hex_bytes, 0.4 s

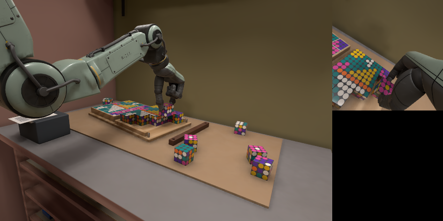R 10 192 724, 0 100 0, 66 0 75, 21, tips 20 29 148, 20 82 150, 8 55 76, -13 51 68. Base. Camera 296, 1 28 96, 100 -4 0

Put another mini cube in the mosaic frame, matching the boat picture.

8047FC8B380180183CF39800800800800800800800800800800800800800800800
